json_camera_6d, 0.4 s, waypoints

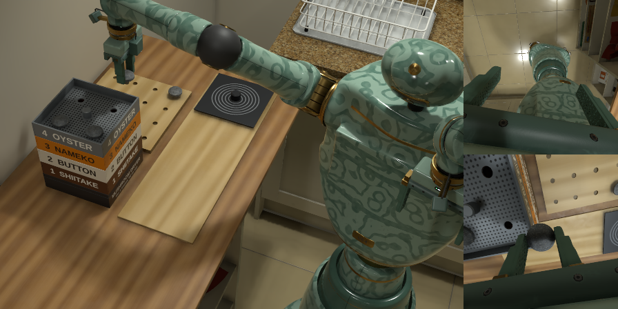R -264 -202 1668, -5 70 71, 36 -65 67, 38. L 368 123 1243, -5 70 71, -78 -46 41, 110. Base. Camera 1327, 5 -71 -71
{"right": {"position": [-0.264, -0.202, 1.668], "rotation": [-0.930, -0.292, 0.223, 0.364, -0.647, 0.670], "gripper": 0.038}, "left": {"position": [0.368, 0.123, 1.243], "rotation": [-0.618, 0.538, -0.573, -0.785, -0.465, 0.410], "gripper": 0.110}, "base": [0.000, 0.000, 0.000]}

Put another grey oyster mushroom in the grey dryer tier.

{"right": {"position": [-0.290, -0.165, 1.628], "rotation": [-0.927, -0.295, 0.230, 0.371, -0.644, 0.669], "gripper": 0.037}, "left": {"position": [0.368, 0.123, 1.243], "rotation": [-0.618, 0.538, -0.573, -0.785, -0.465, 0.410], "gripper": 0.110}, "base": [0.000, 0.000, 0.001]}
